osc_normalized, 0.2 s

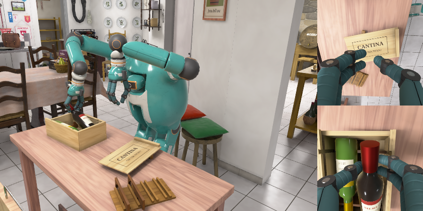R 488 -92 968, 12 -25 -96, -98 -20 -7, 21, tips 0 -20 145, 12 19 146, -12 18 146. L 468 281 1104, 0 0 -100, -100 1 0, 13, tips 0 15 145, 12 -15 146, -12 -15 146. Base. Camera 1104 1110 1441, -69 -65 -33, -69 72 3

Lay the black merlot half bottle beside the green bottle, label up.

[0.003, -0.015, -0.054, 0.051, 0.146, -0.066, 0.90, 0.000, 0.000, 0.000, 0.000, 0.000, 0.000, 0.000, 0.000, 0.000, 0.000, 0.000, 0.000, 0.000, 0.000, 0.000, 0.80, 0.000, 0.000, 0.000, 0.000, 0.000, 0.000, 0.000, 0.000, 0.000, 0.000, 0.000, 0.000]
